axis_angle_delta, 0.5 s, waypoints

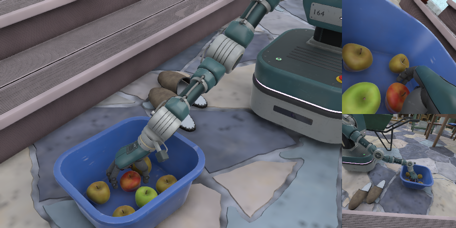R 727 -266 41, 1 0 -100, 72 -69 1, 74, tips 14 1 124, 24 90 125, 6 91 126, -10 42 59, -22 41 54. Camera 1265 310 872, -63 -49 -60, -62 79 0

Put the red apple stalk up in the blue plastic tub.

position: -0.1 0.0 3.3; gripper: 7.6; thumb: 0.0 0.0 0.0; index: 0.0 0.1 0.0; middle: 0.0 0.1 0.0; ring: 0.0 -0.1 0.7; little: 0.1 -0.2 0.4
